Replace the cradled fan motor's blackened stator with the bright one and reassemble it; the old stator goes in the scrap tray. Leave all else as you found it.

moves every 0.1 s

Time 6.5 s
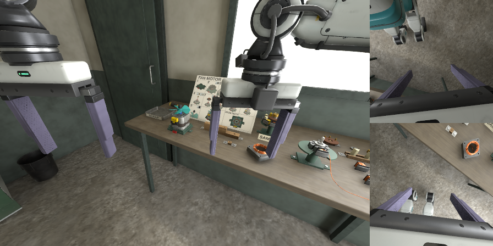C528 R531557316500600500600500492128e591501274 L440548307500600500400500507128e386491256 E505528

hold
R500498500 L500498500
R500494500e500494500 L500494500e500494500
R500489500e500488500 L500489500e500488500
R500484500e500483500 L500484500e500483500
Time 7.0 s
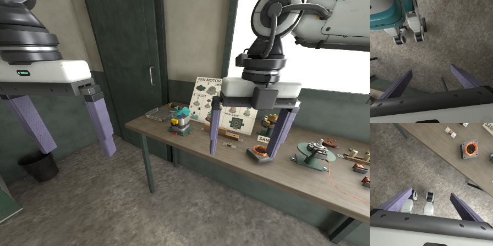C528 R531556316500600500600500492128e591500273 L440548307500600500400500507128e386491256 E505528

R500479500e500480500 L500479500e500480500
R500474500e499478500 L500474500e501478500
R500476500e499478500 L500476500e501478500
R500478500e500479500 L500478500e501479500
R500480500e500480500 L500480500e500480500
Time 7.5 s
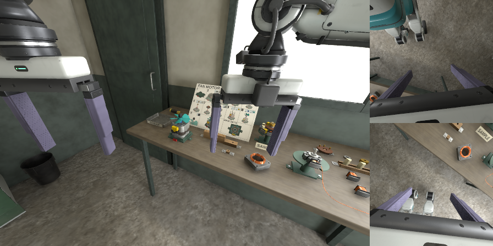C528 R531555316500600500600500492128e591501273 L440547307500600500400500507128e386492256 E505528

R500481500e500480500 L500480500e500480500
R500480500e500480500 L500480500e500480500
R500479500e500480500 L500480500e500480500
R500481500e500480500 L500481500e500480500
R500481500e500480500 L500481500e500480500
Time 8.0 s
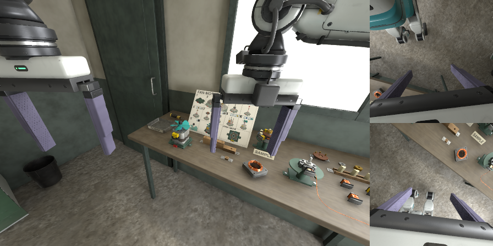C528 R531555316500600500600500492128e591500273 L440547307500600500400500507128e386491256 E505528

R500480500e500480500 L500480500e500480500
R500480500e500480500 L500480500e500480500
R500480500e500480500 L500480500e500480500
R500481500e500480500 L500481500e500480500
R500481500e500480500 L500481500e500480500
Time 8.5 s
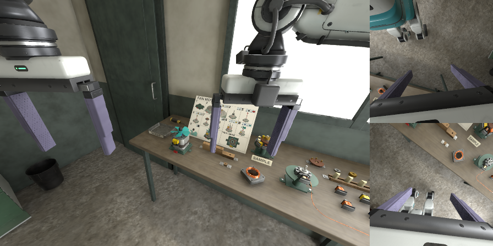C528 R531555316500600500600500492128e591501273 L440547307500600500400500507128e386492256 E505528

R500480500e500480500 L500480500e500480500
R500481500e500481500 L500481500e500480500
R500484500e501482501 L500484500e499482501
R500490500e501485501 L500490500e498485501
R500496500 L500496500
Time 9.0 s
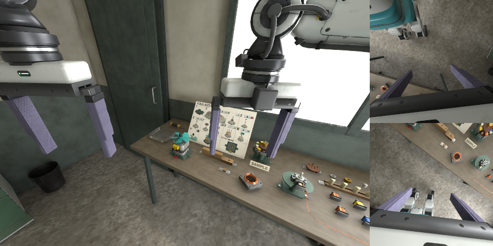C528 R531556316500600500600500492128e591501274 L440548307500600500400500507128e386491256 E505528

L500499500
hold
hold
hold
hold
B503500503
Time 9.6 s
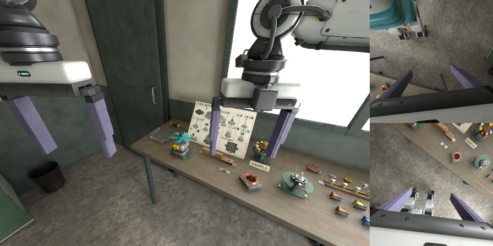C528 R531557316500600500600500492128e591501274 L440548307500600500400500507128e386491256 E505528

B509500508
B517500515
B525501522
B532501528
R499500501 L499500501 B538501534
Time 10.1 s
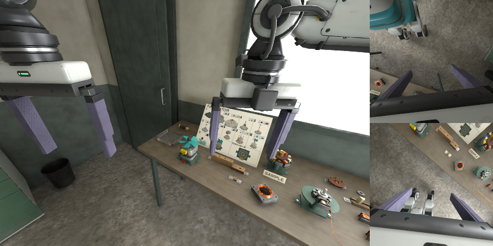C528 R531557316500600500600500492128e592501270 L440548307500600500400500507128e386491255 E505528

B544501539
R499500501 B550502544
L499501501 B555503549
B559503553
B563503556
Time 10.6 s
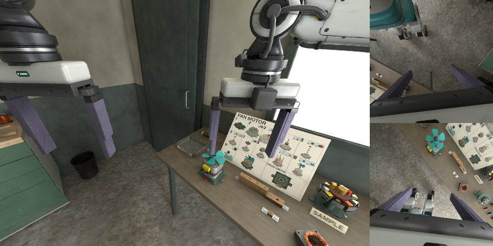C528 R530557316500600500600500492128e592501268 L439548307500600500400500507128e386491255 E505528

B566503559
B568504561
B569504562
B569504563
B569504562
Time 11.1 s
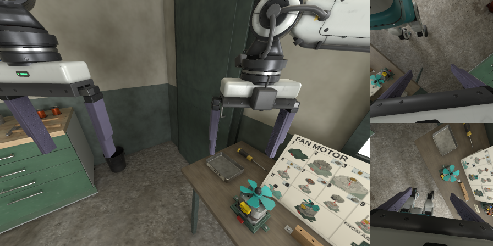C528 R530557316500600500600500492128e592501267 L439548307500600500400500507128e386491255 E505528

B568504561
B567504559
B564504557
B560503554
B555503550
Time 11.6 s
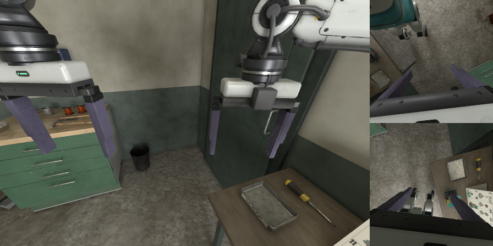C528 R530557316500600500600500492128e592500268 L439548307500600500400500507128e386491255 E505528

B551502546
B546502541
B539501535
B532501529
B526500523
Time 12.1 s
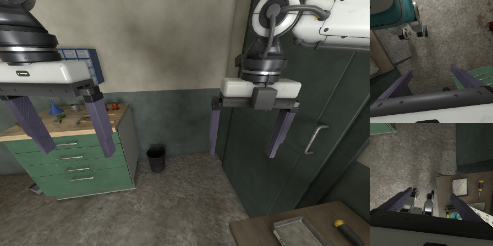C528 R530557316500600500600500492128e592500271 L440548307500600500400500507128e386491255 E505528

B519500517
R501500499 L501499500 B511500510
hold
B500500496
B499500489
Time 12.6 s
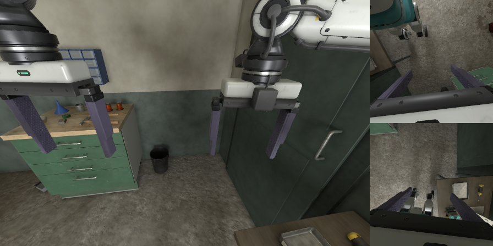C528 R531557316500600500600500492128e591501274 L440548307500600500400500507128e386491256 E505528

B500500481
B501500474
R501500500 L501500500 B501500468
L501500500 B500500462
B500500455
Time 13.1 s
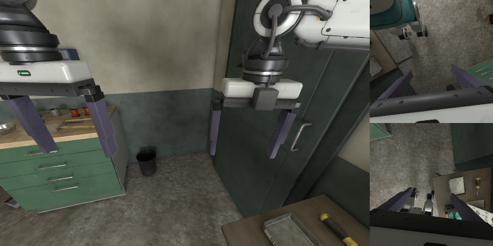C528 R531557316500600500600500492128e592501273 L440548307500600500400500507128e386491256 E505528

B500500449
R501500500 L501500501 B500500443
B500500438
B500500434
B500500430
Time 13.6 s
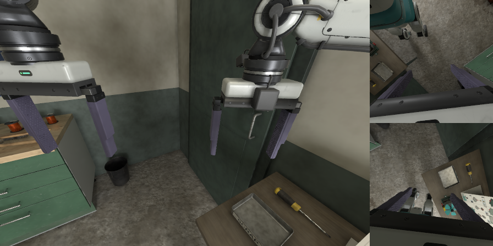C528 R531557316500600500600500492128e592501273 L440548308500600500400500507128e386491256 E505528

B500500427
B500500424
B500500421
R501500500 B500500419
B500500418
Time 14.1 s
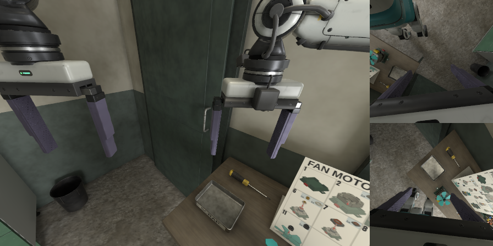C528 R531557316500600500600500492128e590501276 L440548308500600500400500507128e385491253 E505528

B500500418
B500500418
B500500419
B500500421
B500500423
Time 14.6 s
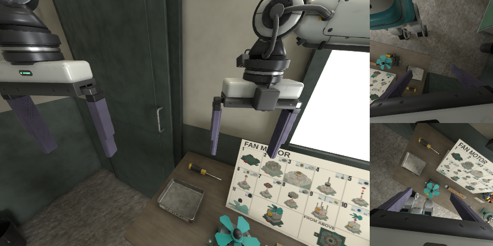C528 R531557316500600500600500492128e590501276 L440548308500600500400500507128e385491253 E505528

B500500426
B500500429
B500500433
B500500437
R499500500 B500500442
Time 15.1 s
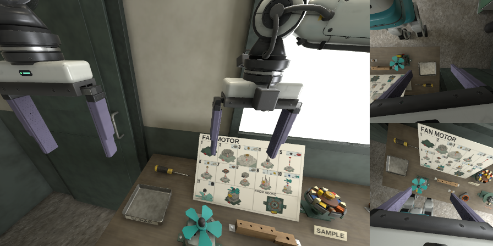C528 R531557316500600500600500492128e592501273 L440548308500600500400500507128e386491256 E505528

B500500448
B500500454
B500500459
B500500466
B500500473
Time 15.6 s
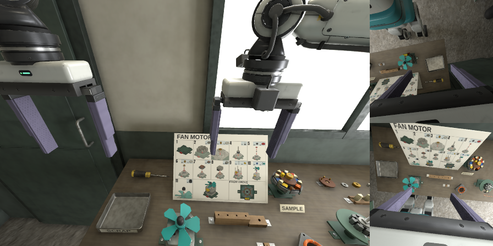C528 R531557316500600500600500492128e591501274 L440548308500600500400500507128e386491255 E505528

R499500500 L499500499 B500500480
B500500487
hold
L499500500
hold
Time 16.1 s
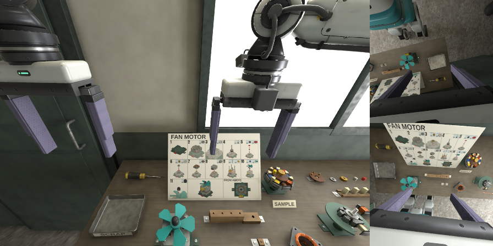C528 R531557316500600500600500492128e592501273 L440548307500600500400500507128e386491256 E505528

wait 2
E500501
E497514
E491541
E484571
E480589
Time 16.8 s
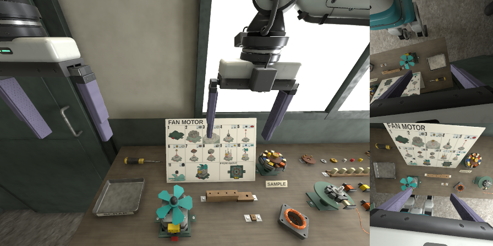C536 R528554318500600500600500495128e590498277 L437545306500600500400500504128e385488253 E503536

E481585
E487559
hold
hold
hold
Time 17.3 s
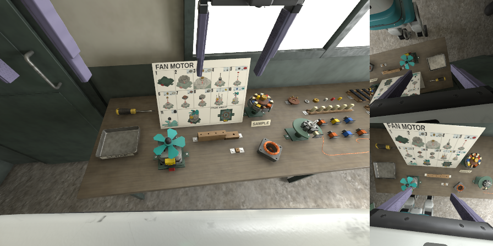C554 R522548323500600500600500502128e587492286 L432540305500600500400500498128e384483249 E499554

hold
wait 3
L500500501
L498500504502500500500
L496501508505500501500
L494501512507501501500
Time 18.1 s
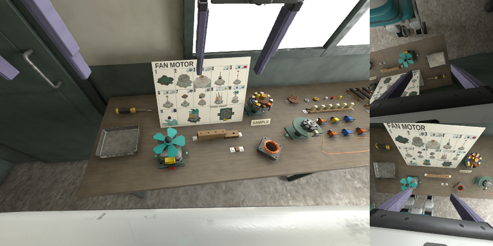C554 R522548323500600500600500502128e587492286 L431540307499600503400499498128e383483248 E499554

L492501517509501502500e499499493
L490500522512502503500e499497490
L488498526515503503500e497499488
L486496529517504504500e495501487
L484493532519505505500e495501486
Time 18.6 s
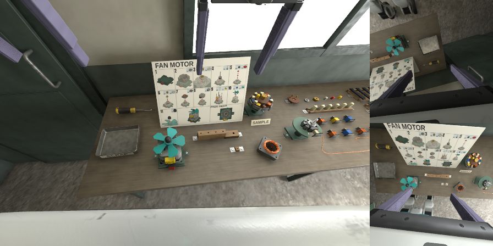C554 R522548323500600500600500502128e587492287 L425539320495596528400494502128e382483243 E499554

L484488534521507506500e494502485
L484483535522509507500e493503483
L486478535524510508500e494503482
L489474534525512510500e493504481
L493469530526515512500e492506480
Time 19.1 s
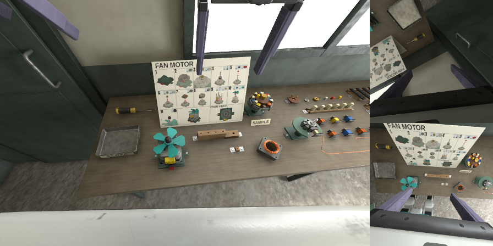C554 R522548323500600500600500502128e587492286 L417527341491571570405473515128e378484234 E499554

L499465525526518514500e492508479
L507463519526520515500e492509479
L517463512526522516500e492510480
L527464503526525518500e491512480
L535465493526527520500e490515480
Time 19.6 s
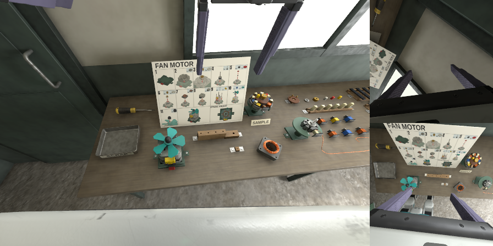C554 R522548323500600500600500502128e587492286 L424509348509533594426439528128e374489223 E499554

L540466483527528520500e489519481
L541466475528529520500e486525482
L536464468530528519500e483533485
L529463463532526516500e482539490
L524468460532524515500e482543497
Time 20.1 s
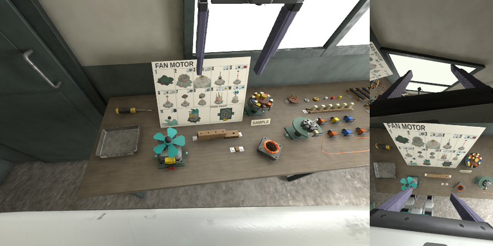C554 R522548323500600500600500502128e587492287 L445488331557489581472404507128e366504214 E499554

L525478457531523517500e483544505
L527487454532523518500e486542512
L530503452531523519500e489539518
L532515451531523520500e491536523
L532526451531524522500e494530528
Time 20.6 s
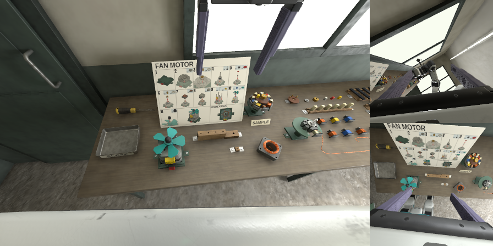C554 R522548323500600500600500502128e587492287 L459487307588479543497408460128e359526221 E499554

L530537453530524524500
L526547458529523525500e499521534
Re500498499 L522554462528523526500e502515536
L516559468527523527500e503509537
Re500499499 L511567471528525530500e507503541
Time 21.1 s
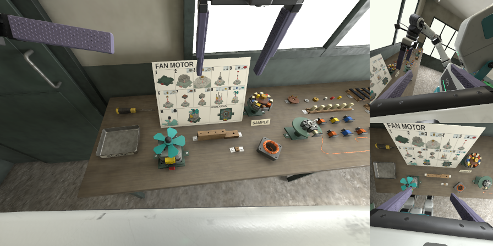C554 R522548323500600500600500502128e587492286 L472513285599514497505445417128e360536239 E499554

Re500500499 L502565481525523529500e508497537
L493561489523520529500e510494533
L485556496521519529500e510491531
L480550503519518528500e512487530
L476543509517516527500e512484526
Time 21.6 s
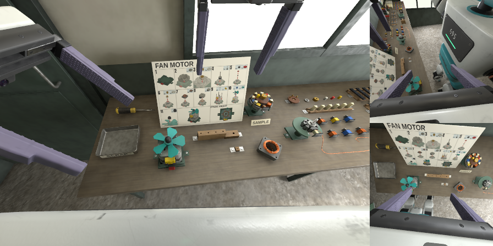C554 R522548323500600500600500502128e587492286 L467547281566572480485486402128e364532256 E499554

L473536512516514527500e511483522
L471528514514513525500e512481519
L470521516512511524500e511482516
L471514517511509522500e511483514
L474509516510507519500e510485511
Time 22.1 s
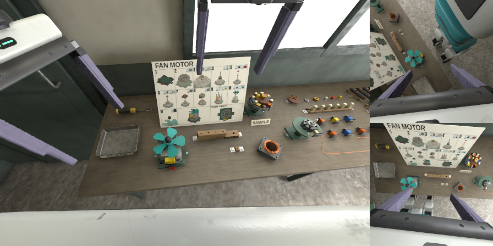C554 R522548323500600500600500502128e587492286 L451560289524597490467499406128e370523266 E499554

L477505514508506517500e509486509
L480502512507505515500e507488507
L484500510505503511500e506491505
L488499507503502508500e504493503
L492499505502502506500
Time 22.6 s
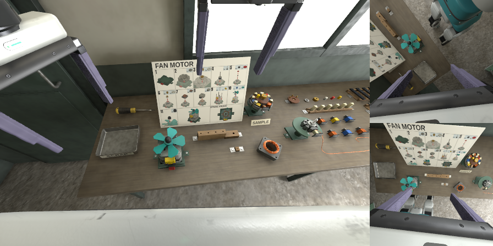C554 R522548323500600500600500502128e587492286 L442561295502600499461500408128e374517269 E499554

hold
hold
L500500500
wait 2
R493509497 L503513501498496494500
R485520494 L506527503496493487494
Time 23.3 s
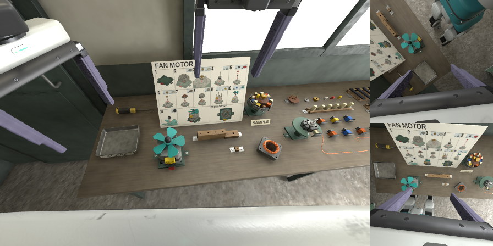C554 R521550323500600500600500502128e586492287 L441562296503600498462500408128e373518269 E499554

R477530492 L507539505494490481500
R473535491 L509546506493488477490
R471538490 L511548507493487475500
R471538489 L512547507494487475487
R471538489 L511547508496486474500
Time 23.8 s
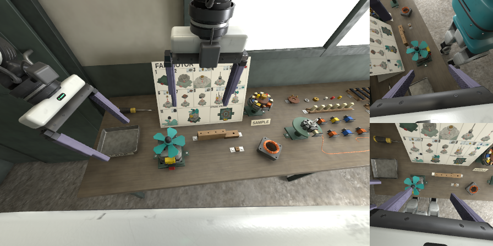C554 R505571317500600500600500502128e577497294 L448590299550586492486499401113e363535253 E499554

R471538490500499500494e475509512 L511546509498486474496
R470537489 L510545510500486474500
R469535489500498501460 L509542510501487475500
R468534488500496501460 L506534509501489480500
R469531489500495501460 L503524508501492487500
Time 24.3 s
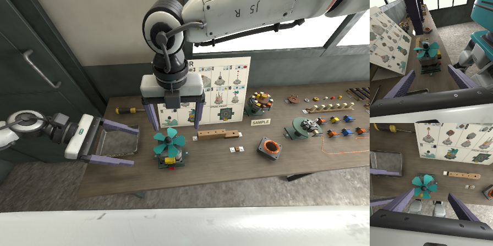C554 R488591310501600500600499507102e561504300 L452612304582557507509500400109e360543241 E499554

R474524491500495500460 L501512504501496494500
R482516494500496500468 L501503501
R491508496 L501500500
L501500500500500500500
hold
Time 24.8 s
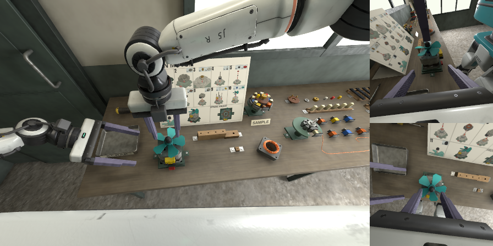C554 R481597308501600500599499511060e552508302 L452614305583555509511500401109e360544241 E499554

hold
hold
R500505501500500500488 L509506501
R500510502500500500476 L519513503e504505517
R501513502e499503501 L527519504e507511524
R501512502 L532522506e510516526
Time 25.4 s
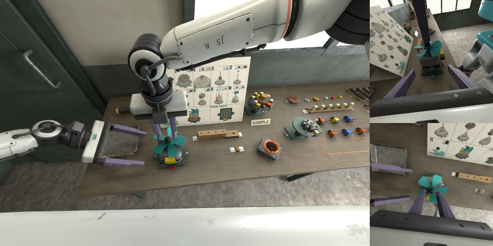C554 R481600308500600500599500511036e552509302 L458617306583555509511500401109e362547247 E499554

R500512501 L533523504e512518526
R501512500 L529521504e512515524
R501512500 L523516503
R500511500 L517511503
R499507500 L513509502
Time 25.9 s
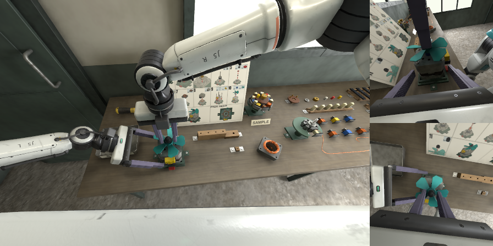C554 R481606309500600500599500511036e551512303 L473628308583555509511500401109e368555259 E499554

L511508501
L507505500
hold
L500500500
R500500500500500500464 L500500500500500500467
hold
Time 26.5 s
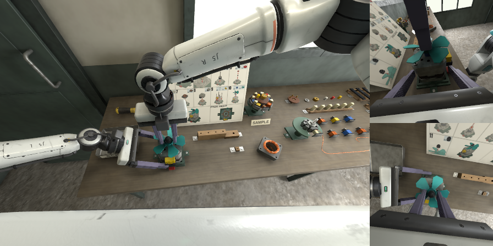C554 R481607309500600500599500511036e551513304 L477631308583555509511500401109e370557262 E499554

hold
hold
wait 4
R500497500
R500495500
R500493500
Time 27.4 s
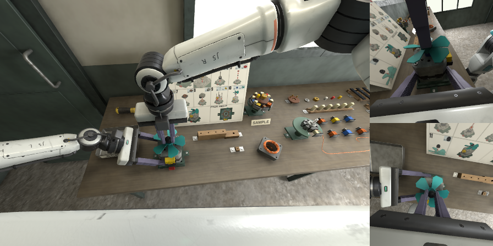C554 R481607309501600499599500511021e551512303 L477631308583555509511500401088e370557262 E499554

R500491500
R500488500
R501492500
R500493500500500500500
R500492500
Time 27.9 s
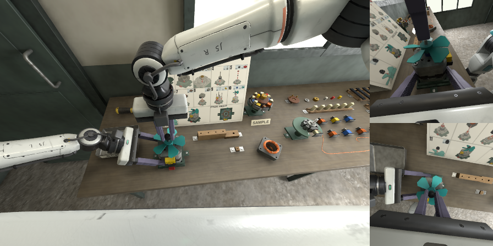C554 R481602309500600500599500511021e552510303 L477631308583555509511500401088e370557262 E499554

R500495499
hold
hold
R513501498 L500500500500500500520
R528501495
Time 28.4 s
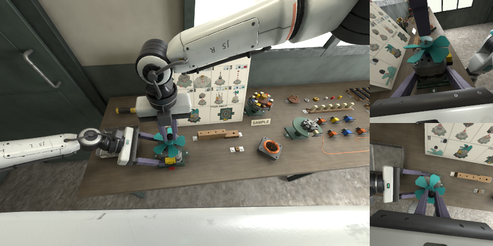C554 R484602308500600500599500511021e554509303 L478631308583555509511500401088e370557262 E499554

R540501493
R547502492e543492493
R551502491e546491489
R552502491
R552502490
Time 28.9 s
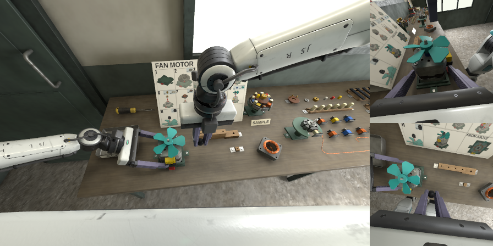C554 R512603304499600500599501511021e579506298 L477631308583555509511500401108e370557262 E499554

R551502491 L498498500
R551504491e547503477 L489492499
R551506491e546504473 L477485498
R547515491e540511475 L466478496
R541526493e535522480 L460474497500499500497
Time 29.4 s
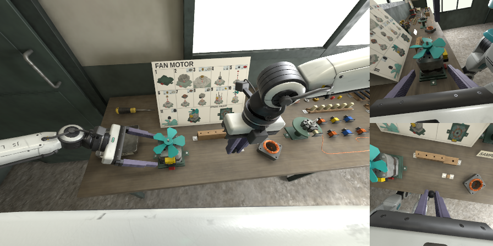C554 R539608299499600500599501511021e605510285 L466623307583555510512500401108e365552255 E499554

R531537495e526534489 L461473503499493503500
R522544496e518541495 L465475510498486506500
R514543498e512538498 L475483514498482508493
R508538499e506532500 L486489516497481508500
R505533500e503524501 L491491516497480507495
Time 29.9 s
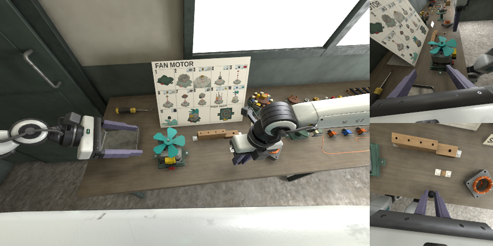C554 R548630297500600499599500511021e614529282 L451613313570565530540500408094e360541240 E499554

R503526500 L492493516496480507500
R501520499 L492493516495481507500
R500516500 L492493516495480507495
R500512501 L490492518494476508500
R500508500500500500510 L488490520492473508495
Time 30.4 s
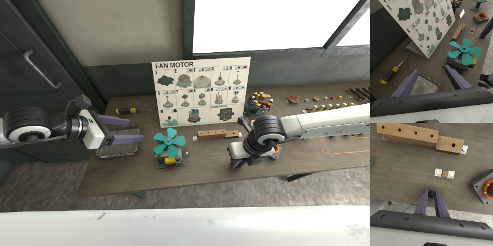C554 R549640297500600500599500511021e613536283 L447609322543578546573500432084e360540244 E499554

R500503500500500500509 L488490521492471507500
L488491521491471506495
L488493520490471504500
L488494519490471504495
R500500500 L488495518490471503500e520494538
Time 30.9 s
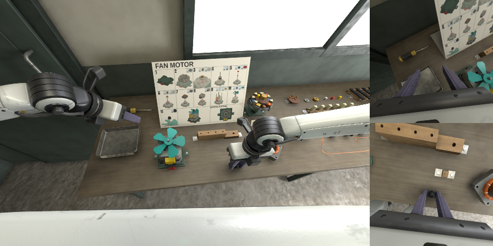C554 R549640297500600500599500511030e613536283 L440604333510589545598500480074e368539263 E499554

L489495519491471502496e521492535
L489497519491471500500
R500496500 L490498519491471499496
R500484500 L490500519492471498500
R498470501 L491500519492471498497
